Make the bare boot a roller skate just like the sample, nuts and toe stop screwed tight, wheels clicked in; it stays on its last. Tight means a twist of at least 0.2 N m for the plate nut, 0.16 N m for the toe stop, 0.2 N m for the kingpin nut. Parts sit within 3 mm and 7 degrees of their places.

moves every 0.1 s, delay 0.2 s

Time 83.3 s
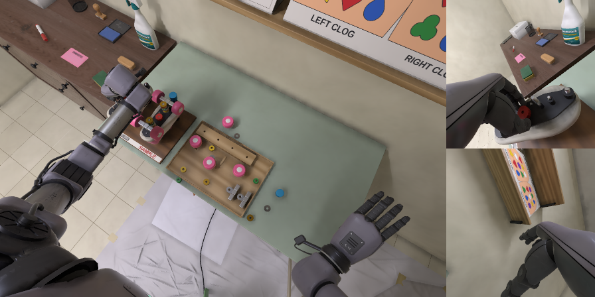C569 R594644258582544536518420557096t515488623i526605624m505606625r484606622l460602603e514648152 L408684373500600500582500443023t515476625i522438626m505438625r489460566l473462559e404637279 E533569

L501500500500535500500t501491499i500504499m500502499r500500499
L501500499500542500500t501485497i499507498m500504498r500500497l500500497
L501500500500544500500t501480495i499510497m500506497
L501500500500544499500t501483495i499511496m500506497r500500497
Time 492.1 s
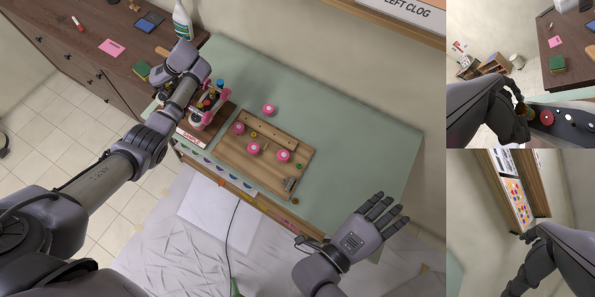C569 R592642265581544538517420557096t515488623i526605624m505606625r484606622l460602603e515646156 L444678384500600500600500491017t515476608i523431609m505457574r489460566l473462560e451627301 E533569

L504501497 B500504500
hold
hold
Li500501500
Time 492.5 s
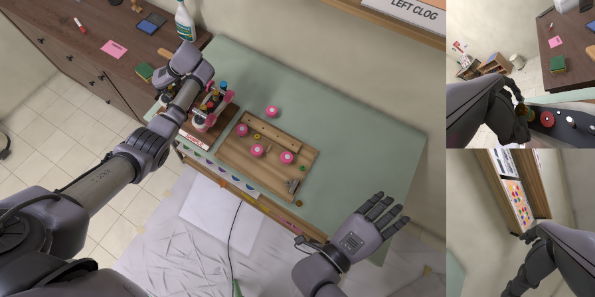C569 R593642259582544536518420557096t515488623i526605624m505606625r484606622l460602603e514646153 L449678380500600500599499489017t515476608i523431609m505457574r489460566l473462560e454628298 E533569

hold
hold
L500500499t500498500i500502500
L500500499500504501500t500495500i499505500
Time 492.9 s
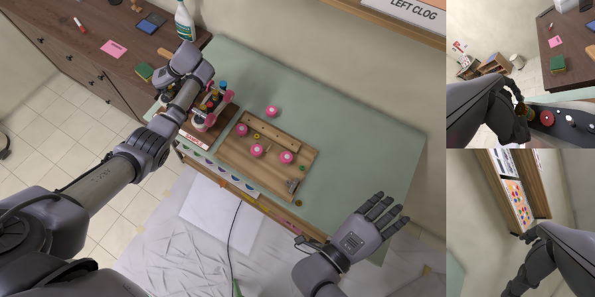C569 R593642259582544536518420557096t515488623i526605624m505606625r484606622l460602603e514646153 L449678380501600500599499489017t515476608i523432609m505457574r489460566l473462560e453628298 E533569

L499501500500523501500
L499501501500542500500i499504500
L498500500500551500500t500503500i499505500
L499500501501553499500t500501499i500502499
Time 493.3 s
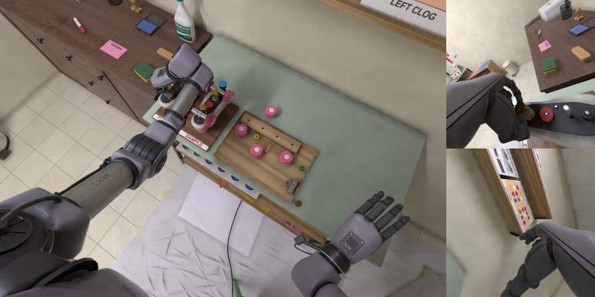C569 R598645261582544537518420557096t515488623i526605624m505606625r484606622l460602603e520650153 L454681381500600499591500458011t515472609i522436609m505457574r489460566l473462560e453638292 E533569

L499500501501553499500t501497498i500503498m500500498r500500498l500500498
L500500501501554500500t501492497i500505497m500500497r500500497
L501499502501554499500m500500497l500500497
L501499501500554499500t499493498i499507497m500500497r500500497
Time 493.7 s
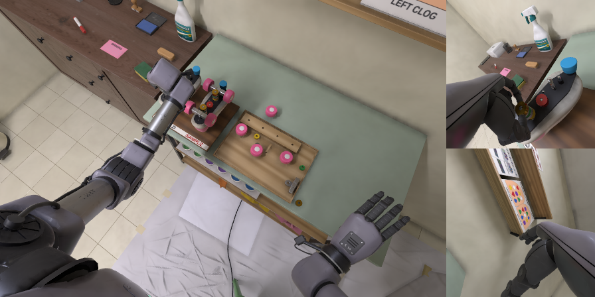C569 R593642259582544536518420557096t515488623i526605624m505606625r484606622l460602603e514646152 L448678381499600500533500406011t516473608i522437609m505457573r489460564l473462558e429641281 E533569

L500498501500553499500m500500497r500500497l500500498
L501498501500551499500m500500497l500500498
L501499501500548498500m500500497r500500497l500500498
L500499502500546498500
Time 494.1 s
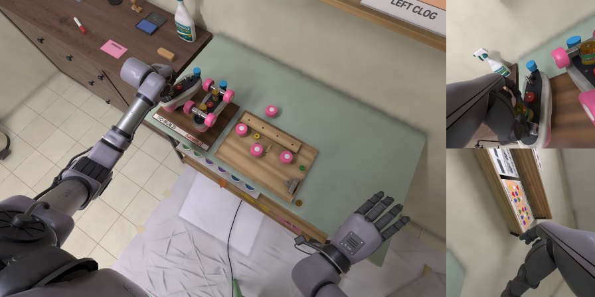C569 R593642259582544536518420557096t515488623i526605624m505606625r484606622l460602603e514646152 L449678381498600499455499411009t516472607i522439609m505457569r489460561l473462555e411636284 E533569

L500498503501546499500i500505498m500500497r500499497l500499498
L501498503501546499500
L501498503500546499500t499494499m500500497r500499498l500499498
L502499503500545499500
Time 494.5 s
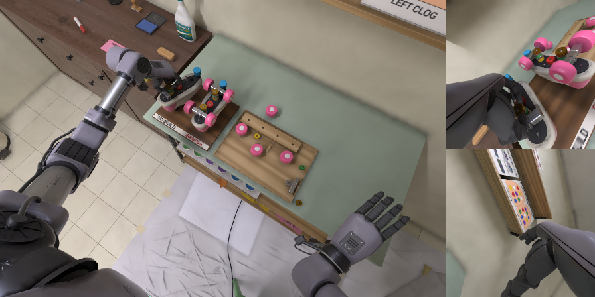C569 R593642259582544536518420557096t515488623i526605624m505606625r484606622l460602603e514646153 L449678381498600500408499461009t517472607i522440609m505457566r488459558l473461553e410627295 E533569

L502499503500540499500
L503499502500533499500t498494499m500499499r500499499l500499499
L504498501499520499500
L504498501499508499500
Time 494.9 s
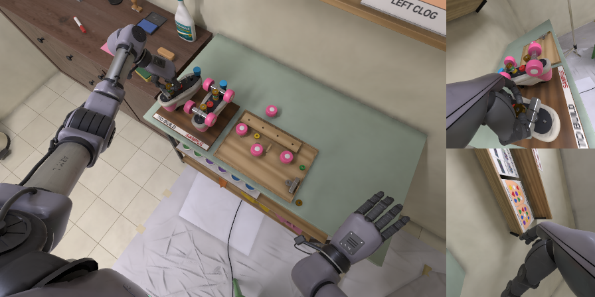C569 R593642259582544536518420557096t515488623i526605624m505606625r484606622l460602603e514646153 L449678381499600501402499519009t517471607i522440609m505456564r488458556l472461552e425615310 E533569

hold
hold
L503499501500500500500
Lt499497499i500503498
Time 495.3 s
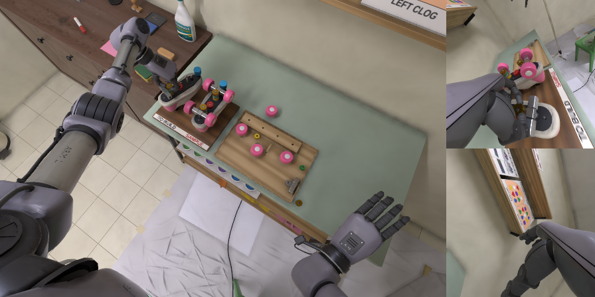C569 R593642259582544536518420557096t515488623i526605624m505606625r484606622l460602603e514646153 L449678381500600500403500525009t516471607i522440609m505456563r488457556l472460551e429612313 E533569

L503499502500499500500t500499500i500501500
L503499503500492500500t500501500i500499500
L502500504500479499500
L501501502500468499500t499501500i500498500
L500501501500461500500t499501500
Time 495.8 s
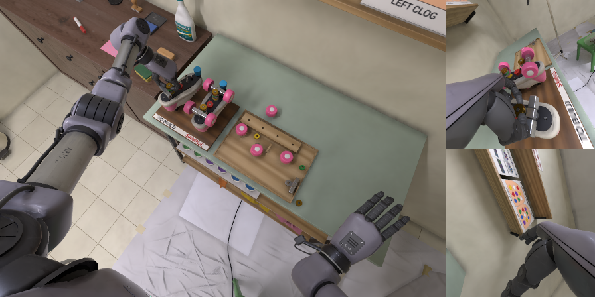C569 R593642259582544536518420557096t515488623i526605624m505606625r484606622l460602603e514646153 L450678382499600500401499516010t517473608i522439610m505456563r488457556l472460551e424617309 E533569

L499500500500457500500t500504500i501496500
L500500499500455499500t500506500i501493499m500501505r500501504l500501503
L500500499501456499500m500500506r500501505l501502505
L500500500501456499500t499500500i500497500m500500506r500501505l501502506
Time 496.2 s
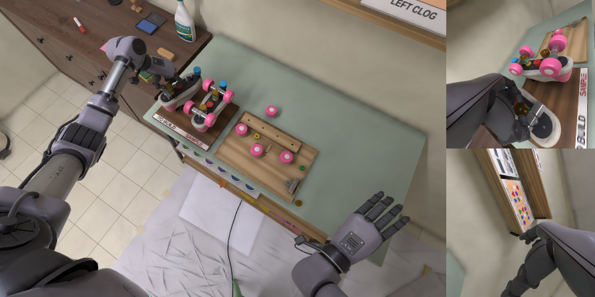C569 R593642259582544536518420557096t515488623i526605624m505606625r484606622l460602603e514646152 L449678382498600499409498458015t516475608i523435610m505456563r488457556l472460551e410628294 E533569

L499500500501454499500t500497501i500500501m500500506r500501505l500501505
L499501499501453500500m500500505r500501505
L499501499500452500500r500501504l500500502
L500501499500451500500t500499500
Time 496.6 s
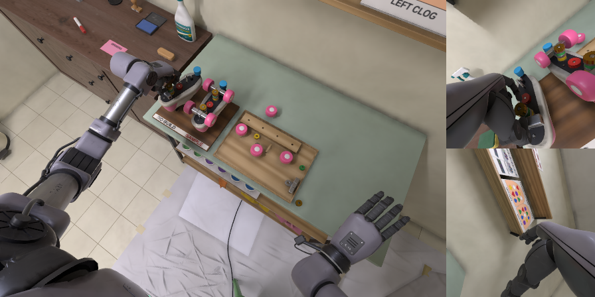C569 R593642259582544536518420557096t515488623i526605624m505606625r484606622l460602603e514646153 L449678382500600499456500410018t515477608i523431610m505457571r489459563l473462558e412636283 E533569

L500501499500451501500m500500501
L500501499500451502500
L500500499500450502500
L501500499500450501500
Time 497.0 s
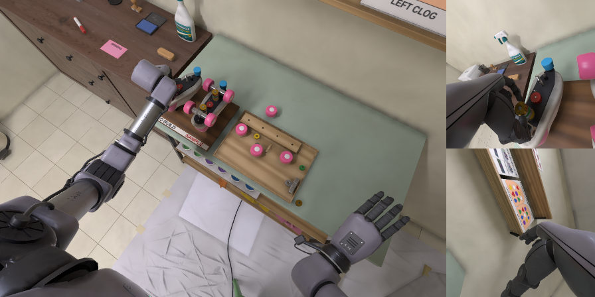C569 R593642259582544536518420557096t515488623i526605624m505606625r484606622l460602603e514646153 L448678381501600500527499404017t515475608i523431610m505456574r489460566l473462559e429641282 E533569

L501500499500450501500
L501500498499450501500
L501499499499454501500
L501499499499470502500
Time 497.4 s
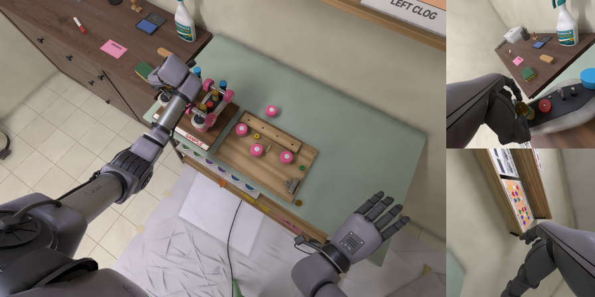C569 R593642259582544536518420557096t515488623i526605624m505606625r484606622l460602603e514646153 L449678381501600500586499449017t515475608i523431610m505456574r489460566l473462559e447635291 E533569

L501499499499489502500
hold
L499500499500499500500
hold
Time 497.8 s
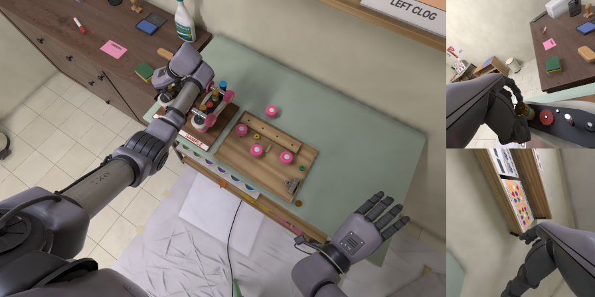C569 R598645261582544537518420557096t515488623i526605624m505606625r484606622l460602603e520650153 L454681381500600500598500483017t515475608i523432610m505456574r489460566l473462559e458633297 E533569

L499500499500500500500
hold
hold
hold
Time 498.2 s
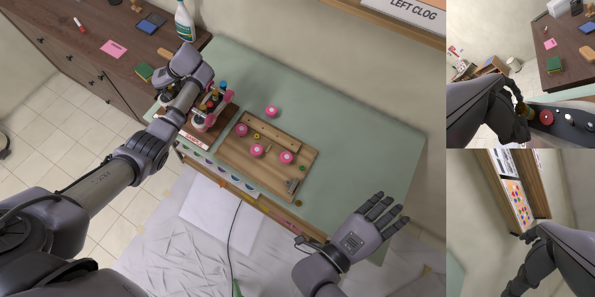C569 R593642259582544536518420557096t515488623i526605624m505606625r484606622l460602603e514646153 L449678380500600500598500482017t515475608i523432610m505456574r489460566l473462559e452630296 E533569

L499500501t500499500i500502500
Lt500496500i499505500
hold
L500500500t500498500i500505500
Lt500502500i499505500
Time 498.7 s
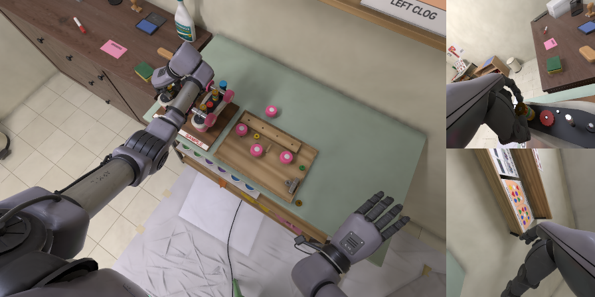C569 R593642259582544536518420557096t515488623i526605624m505606625r484606622l460602603e514646153 L449678380500600500598500482013t515474609i523435610m505456574r489460566l473462559e452629297 E533569

Lt500500499i500502499
Lt501496498i500504497m500500498r500500498l500500498
L501501500500504500500t501492497i500505496m500500497r500500497
L500500501500522500500m500500497l500500497
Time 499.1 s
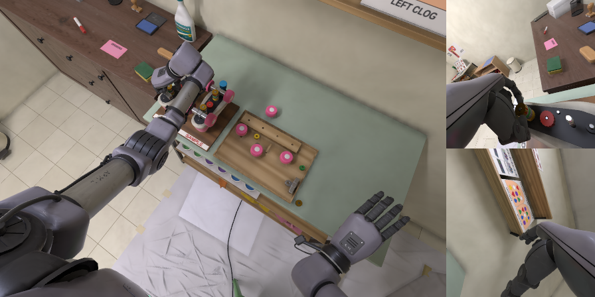C569 R593642259582544536518420557096t515488623i526605624m505606625r484606622l460602603e514646153 L448678381500600500598500483013t515475608i522438610m505456574r489460566l473462559e452629297 E533569

L499500501500540500500t500492498i499507497m500500497r500500497
L498500500500549500500m500500497r500500497l500500498
L499499501500550499500t501493498m500500497l500500498
L500500501500551499500m500500497r500500497l500500498
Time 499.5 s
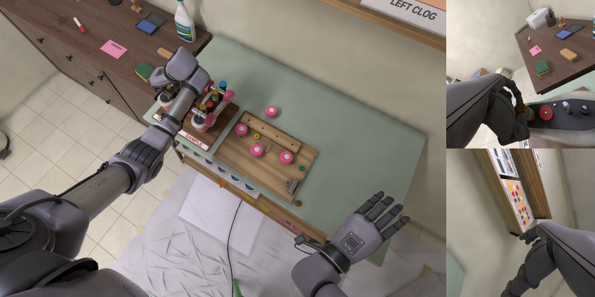C569 R598646261582544537518420557096t515488623i526605624m505606625r484606622l460602603e520650153 L453681381500600500583500445011t515472608i522438609m505456570r489460562l473462556e448641288 E533569

L500500501501550500500
L500499501501551499500m500500497r500499497l500499498
L501499501500552499500
L501499502500551499500m500500497l500499498
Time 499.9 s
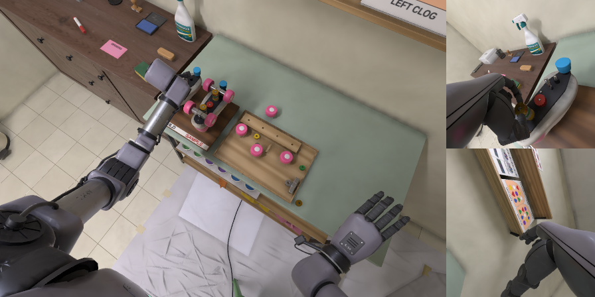C569 R593642259582544536518420557096t515488623i526605624m505606625r484606622l460602603e514646152 L448678381499600500522500402010t515472608i522438609m505456567r489460558l473462554e423641281 E533569

L501499501500550498500m500499498r500499499l500499498
L500499502500549498500
L500499502500546498500
L501499502500545499500
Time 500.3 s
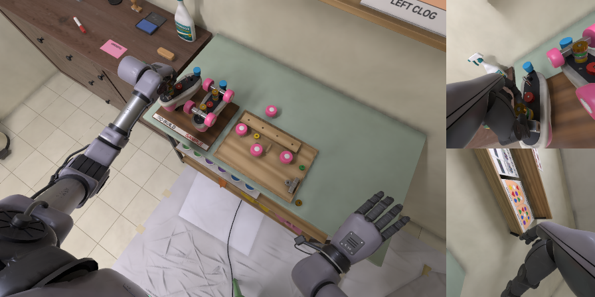C569 R593642259582544536518420557096t515488623i526605624m505606625r484606622l460602603e514646153 L449678381499600499447499415010t516472608i522439609m505456564r488458557l473461552e409633286 E533569

L501499502500545499500
L501499502500546499500
L501499501500545499500
L501499501500537499500
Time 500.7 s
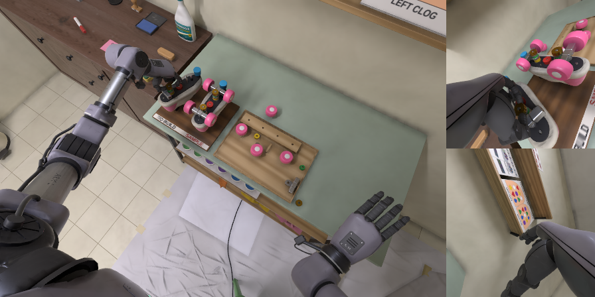C569 R593642259582544536518420557096t515488623i526605624m505606625r484606622l460602603e514646153 L449678382498600500405499468010t517472607i522439609m505455563r488458556l472461551e414624300 E533569

L502499501499528499500t498494499m500500499r500499499l500499500
L501499501499524499500
L502499500499518500500
L502499500500508500500
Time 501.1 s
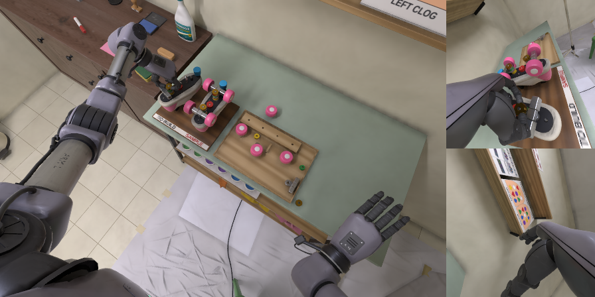C569 R593642259582544536518420557096t515488623i526605624m505606625r484606622l460602603e514646153 L449678382500600500402500519010t517472607i522438609m505455563r488458556l472460551e429611313 E533569

hold
L501499499
hold
L501499500499500500500
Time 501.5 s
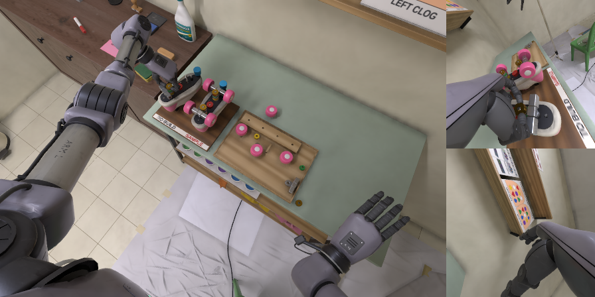C569 R593642259582544536518420557096t515488623i526605624m505606625r484606622l460602603e514646153 L449678382500600501405500531010t516472607i522438610m505455562r488457555l472460551e432608316 E533569

hold
hold
hold
L502499501500499500500t500497499i500503498
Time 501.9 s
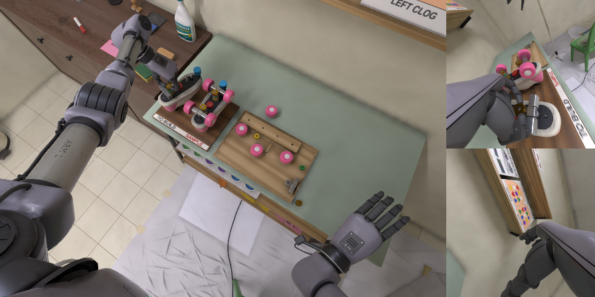C569 R593642259582544536518420557096t515488623i526605624m505606625r484606622l460602603e514646153 L449678381500600500405500530010t515472608i522438610m505455562r488457555l472460551e433607316 E533569

L502499502500497500500t500501500i500499500
L501500502500489499500
L501500502500481499500t500501500i500499500
L500501500500478500500t499501500i500499500
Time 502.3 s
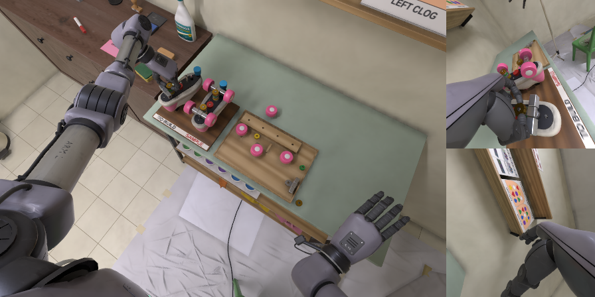C569 R593642259582544536518420557096t515488623i526605624m505606625r484606622l460602603e514646153 L450678382500600500403500523012t516473608i522437610m505455562r488457555l472460551e430611314 E533569

L499501500500472500500t500502500i500499500
L499500500500462499500t500505500i501496500
L498501499500456499500
L499501499500455499500t500501500i500496500m500501504r500501503l500501503
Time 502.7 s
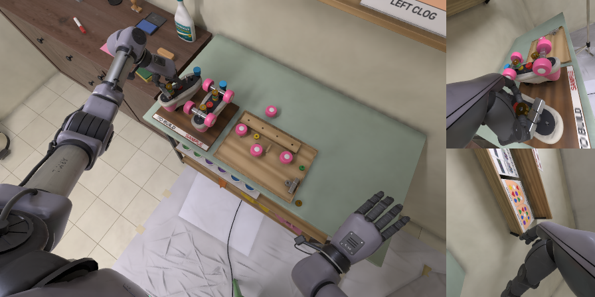C569 R598645261582544537518420557096t515488623i526605624m505606625r484606622l460602603e521650153 L454681383499600500403499478016t516476608i522435610m505455562r488457555l472460551e421627301 E533569

L500500500500454499500t500498500m500502507r500502506l500501504
L499501499501454500500m500501507r500502506l500501504
L498501499501453500500m500500506r500501505l500501504
L499501499500453500500m500500504r500501504l500501504
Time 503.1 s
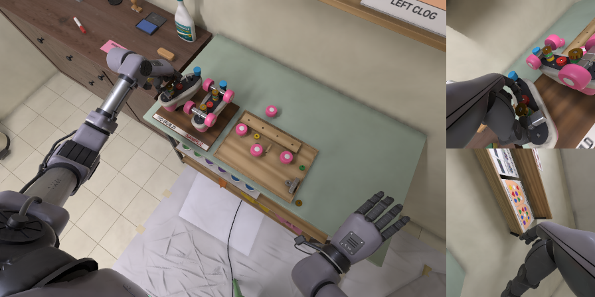C569 R593642259582544536518420557096t515488623i526605624m505606625r484606622l460602603e514646153 L449678382500600499439499421017t516476608i523431610m505457569r489459561l473461555e409632287 E533569

L499501499500451501500m500500503l500501503
L499501499500449501500t500500501r500500502
L500501499500450501500
L500501499500450502500
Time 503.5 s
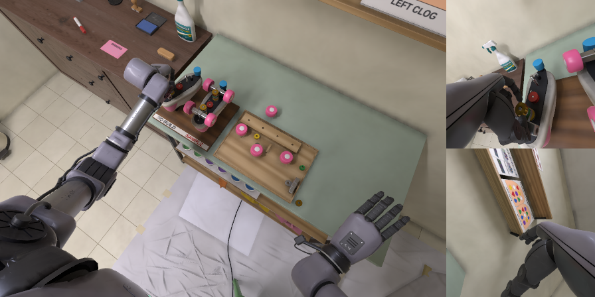C569 R593642259582544536518420557096t515488623i526605624m505606625r484606622l460602603e514646153 L448678382502600499508499400017t515476608i523431610m505457573r489460564l473462559e421640281 E533569

L500501498500449502500
L500500498499450502500
L500500499499450502500m500500501r500500501
L501500499499450502500l500500501
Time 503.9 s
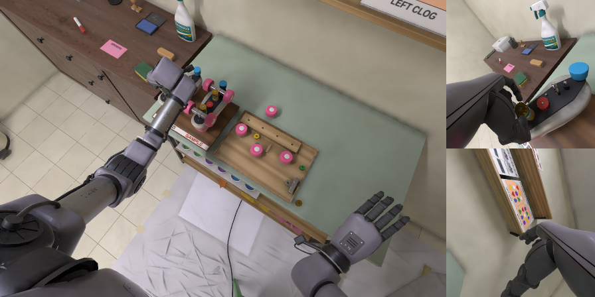C569 R593642259582544536518420557096t515488623i526605624m505606625r484606622l460602603e514646153 L448678381502600500574499433017t515476609i523431610m505457573r489460565l473462559e441639287 E533569

L501499498499460501500
L501498499499481501500
L499500498
hold
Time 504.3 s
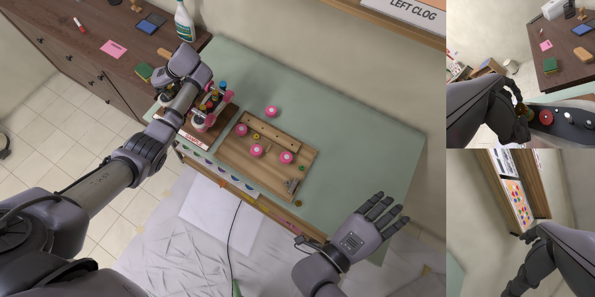C569 R598645261582544537518420557096t515488623i526605624m505606625r484606622l460602603e520650154 L454681382501600500598499482017t515476609i523432610m505457574r489460566l473462560e457633297 E533569

hold
Lt500499500i500501500
Lt500496500i500504500
Lt500495500i499505500
Lt500501499i499505500
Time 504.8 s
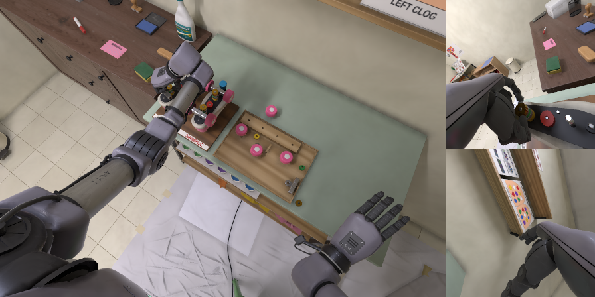C569 R593642259582544536518420557096t515488623i526605624m505606625r484606622l460602603e514646153 L448678381500600500598500481015t515475609i523433609m505457574r489460566l473462560e452630297 E533569

Li499505500
Lt500500499i500501499
Lt501496499i500503498m500500499r500500499l500500499
L501500500t501492498i500505497m500500497r500500497l500500497
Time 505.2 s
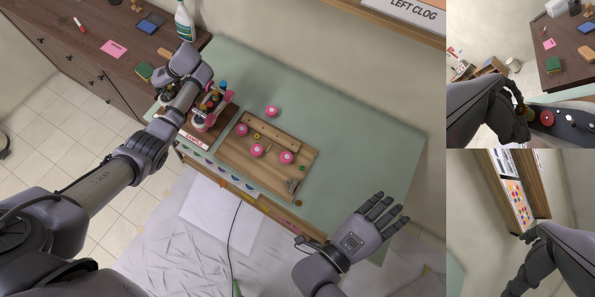C569 R593642259582544536518420557096t515488623i526605624m505606625r484606622l460602603e514646153 L448678381500600500598500481014t515476608i522438610m505457574r489460566l473462560e452630297 E533569

L500500500500501500500
L500500501500517500500t500493498i499507497m500500497r500500497
L500500501500538500500t500493498m500500497r500500497l500500498
L499501500501549500500i499508497m500500497l500500498
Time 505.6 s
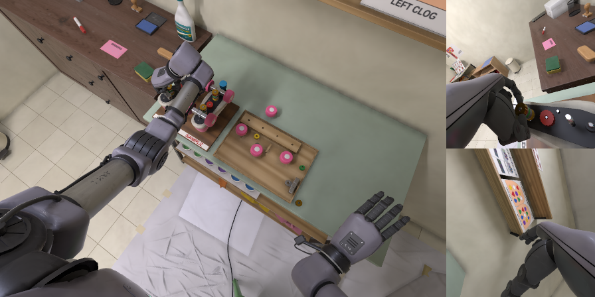C569 R593642260582544536518420557096t515488623i526605624m505606625r484606622l460602603e514646153 L449678381500600499596500471011t516473608i522438609m505457571r489460563l473462557e451632295 E533569

L499501501501551500500m500500497r500500497l500500498
L500500501500551500500m500500497l500500498
L500500501500552500500m500500497r500499497l500499498
L500501501500551499500
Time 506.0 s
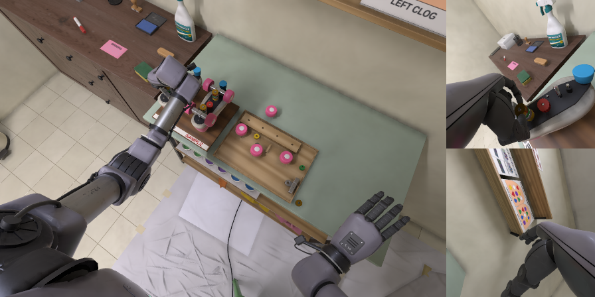C569 R593642259582544536518420557096t515488623i526605624m505606625r484606622l460602603e514646152 L449678381499600500550500413011t515473608i522438609m505457567r489460559l473462554e434641283 E533569

L499500501500552499500t501493498m500499497r500499498l500499498
L500500501500551499500
L501500501500551499500t500493498r500499499l500499498
L500500501500549498500
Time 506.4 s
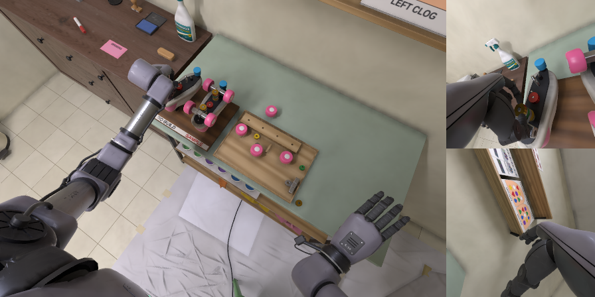C569 R593642259582544536518420557096t515488623i526605624m505606625r484606622l460602603e514646152 L449678382498600500475499403010t516473608i522439609m505456564r488458557l473461552e415638282 E533569

L500500501499546498500
L500500501499545499500
L501500501500545499500
L501500501500546499500
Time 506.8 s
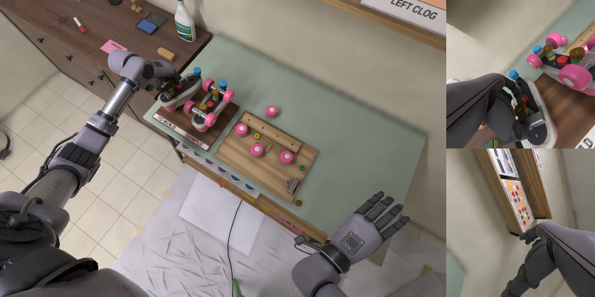C569 R593642259582544536518420557096t515488623i526605624m505606625r484606622l460602603e514646153 L449678382499600500417499445010t516472608i522439609m505456563r488458556l472460551e409629292 E533569

L501500501499547499500
L501500500499539499500
L501500500500528500500
L501500500500522500500
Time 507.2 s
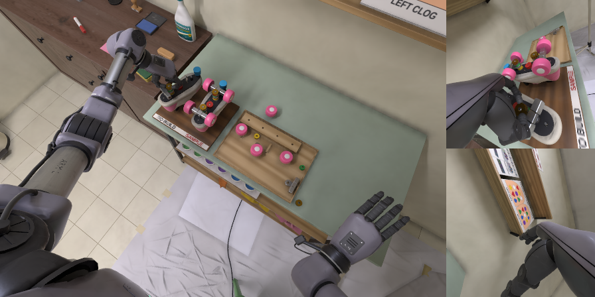C569 R593642259582544536518420557096t515488623i526605624m505606625r484606622l460602603e514646153 L450678382500600500400500507010t517472608i522439609m505456563r488458556l472460551e423618308 E533569

L501500499499517500500
L501499499499510500500
hold
hold
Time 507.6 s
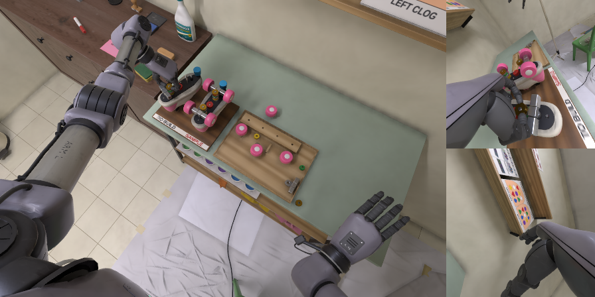C569 R593642259582544536518420557096t515488623i526605624m505606625r484606622l460602603e514646153 L450678382500600501405500531010t517472608i522439609m505456563r488458556l472460551e433606317 E533569

hold
Lt499496499i500504498
Lt500499500i500501500
Lt500501500i500499500
hold
Lt500501500i500499500
Lt500501500i500499500
